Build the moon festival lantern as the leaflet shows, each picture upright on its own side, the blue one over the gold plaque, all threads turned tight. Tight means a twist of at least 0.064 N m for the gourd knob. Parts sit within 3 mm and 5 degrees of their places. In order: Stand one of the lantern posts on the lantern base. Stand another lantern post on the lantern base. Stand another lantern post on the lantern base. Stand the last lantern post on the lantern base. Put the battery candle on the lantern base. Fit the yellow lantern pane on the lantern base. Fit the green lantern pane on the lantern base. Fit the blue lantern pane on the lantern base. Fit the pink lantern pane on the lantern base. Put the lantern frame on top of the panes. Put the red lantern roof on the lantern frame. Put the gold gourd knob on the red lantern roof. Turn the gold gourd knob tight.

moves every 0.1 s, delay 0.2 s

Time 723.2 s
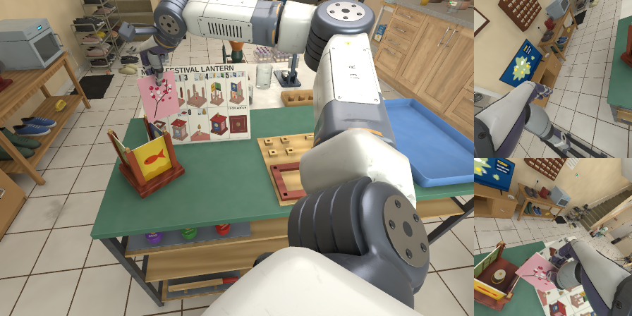C544 R435570404490599506430488570000t515538624i523553625m506551626r490543556l478541551e533526358 L379583297500600500581500442096t515512623i521394624m504394625r487393622l472396602e378560206 E446544

R455501495500496500500e457497497
R466503497500497501500e468501497
R479504498500498501500
R491503499
hold
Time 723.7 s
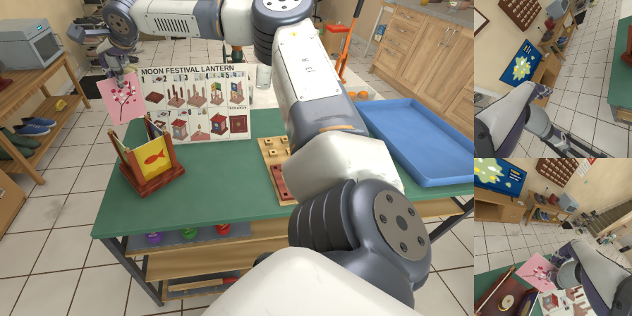C544 R412570402489599504425489565000t515538624i523553625m506551626r490543556l478541551e513524357 L379583297500600500581500442096t515512623i521394624m504394625r487393622l472396602e378560206 E446544

hold
hold
hold
R500501500502501499500
R500503500504501498500
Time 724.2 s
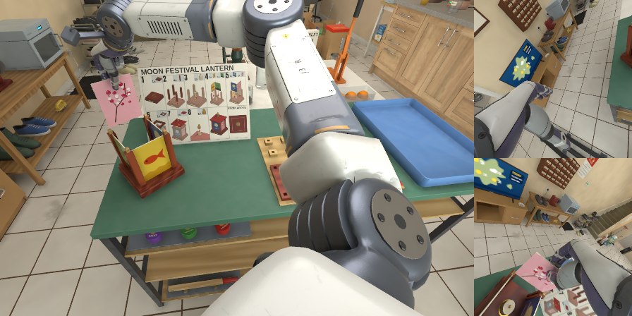C544 R410571402489599504424489565000t515538624i523553625m506551626r490543556l478541551e513525357 L379583297500600500581500442096t515512623i521394624m504394625r487393622l472396602e378560206 E446544

R500505500503501499500
R500507500
R500508500
R500506500i500496498m500493496
R500503500
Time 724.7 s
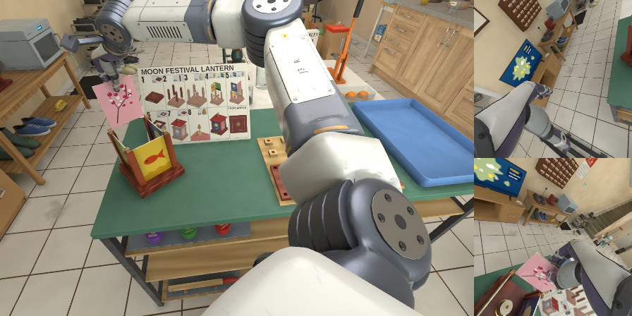C544 R410574402490599508425487565000t515538624i523553625m506551626r490543556l478541551e512525357 L379583297500600500581500442096t515512623i521394624m504394625r487393622l472396602e378560206 E446544

hold
hold
hold
hold
R500500500500501499500
hold
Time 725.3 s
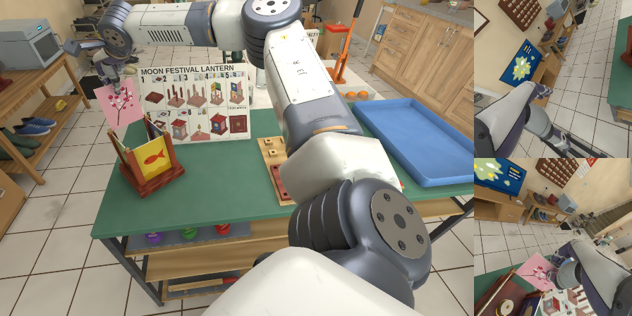C544 R410575402491599508425487565000t515538624i524553624m507551625r490543556l478541551e512525357 L379583297500600500581500442096t515512623i521394624m504394625r487393622l472396602e378560206 E446544

R499500500
hold
hold
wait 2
R500500500500500499500
R500501500
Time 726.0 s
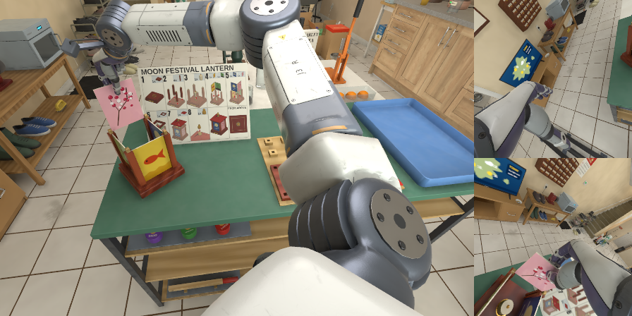C544 R410575402491599508426488566000t515538624i524553624m507551625r490543556l478541551e512525357 L379583297500600500581500442096t515512623i521394624m504394625r487393622l472396602e378560206 E446544

hold
R500501500500501500500
R501502500
R500504500
R500504500
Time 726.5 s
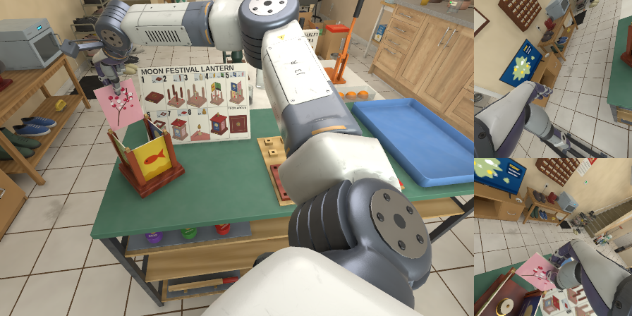C544 R410576402492599508426489566000t515538624i524553624m507551625r490543556l478541551e511525357 L379583297500600500581500442096t515512623i521394624m504394625r487393622l472396602e378560206 E446544

R500503500t500511496i499497499
hold
R500501500
R500500500
hold
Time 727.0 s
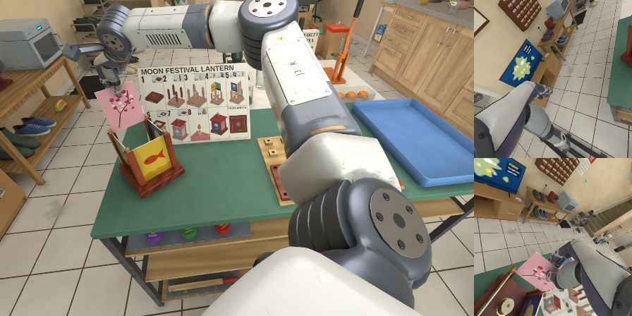C544 R410577402492599508426489566000t515538624i524553625m507551625r490543556l478541551e511526357 L379583297500600500581500442096t515512623i521394624m504394625r487393622l472396602e378560206 E446544

hold
R500503500
R500508500500499500500
R500514500
R500518500499499500500e500505501
R500524500e499506501
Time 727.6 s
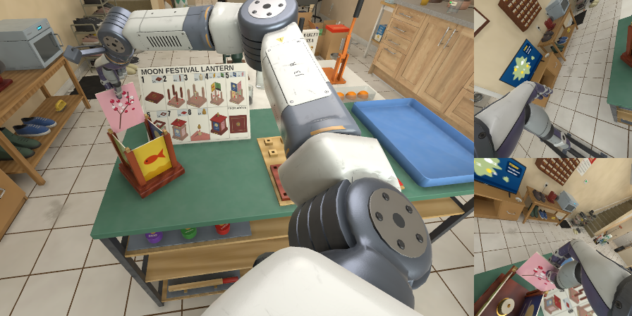C544 R410579402492599508426489566000t515538624i524553625m507551625r490543556l478541551e511527358 L379583297500600500581500442096t515512623i521394624m504394625r487393622l472396602e378560206 E446544

R500528500e498509502
R500532499e498511502
R500534500e496512502
R500534500e498515502
R500532500e500520503
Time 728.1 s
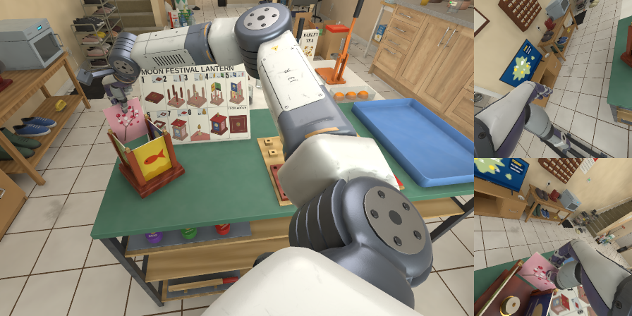C544 R410594402492599507425489565000t515538624i524553625m507551625r490543556l478541551e510532359 L379583297500600500581500442096t515512623i521394624m504394625r487393622l472396602e378560206 E446544

R500526500
R500520501
R500513500
R500510499
R500507499
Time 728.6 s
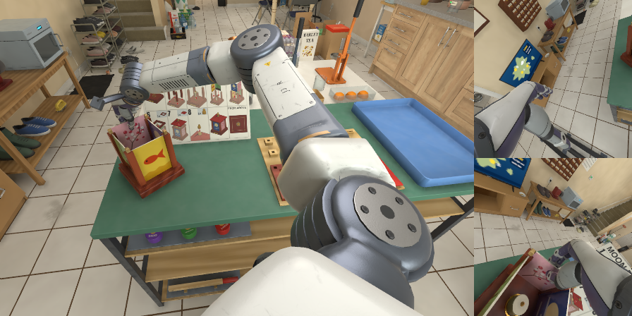C544 R410609402492599507425489566000t515538624i524553625m507551625r490543556l478541551e508540359 L379583297500600500581500442096t515512623i521394624m504394625r487393622l472396602e378560206 E446544

R500506500
hold
hold
hold
Rt500505498i500498499m499496498
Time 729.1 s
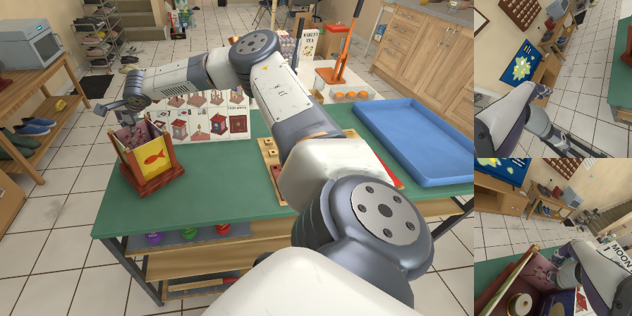C544 R410611402492599508425489565000t516538624i524553625m507551625r490543556l478541551e508541360 L379583297500600500581500442096t515512623i521394624m504394625r487393622l472396602e378560206 E446544

Rt501500500i500499500m500499500
Rt500498500i500502500m500502500
Rt500496500i500505500m500505500
Rt499491500i500510500m501515500r500499502l500499501
Rm500512500r500497503l500499504
Rt500497501i500506501r500498506l500499503
Rm499501500r500499504l501499505
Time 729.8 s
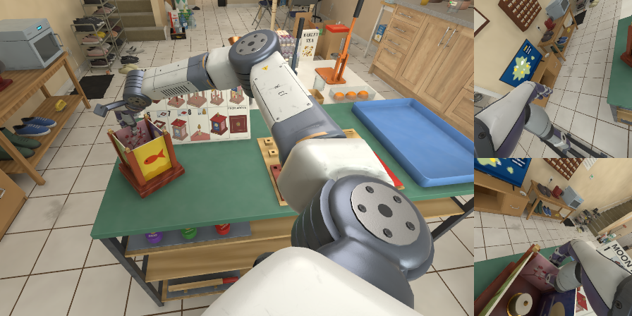C544 R410611402492599508425489565018t515529624i524562625m508563625r490541558l478541553e508541360 L379583297500600500581500442096t515512623i521394624m504394625r487393622l472396602e378560206 E446544

R500496500t500501500l501499504
R500489500r500500502l501499504
R501477500t500489500i500511500m500511500r500500502l500500502
R501465500t500487500i500513500m500513500r500500502
R505462500r500500502l500500501e510483499
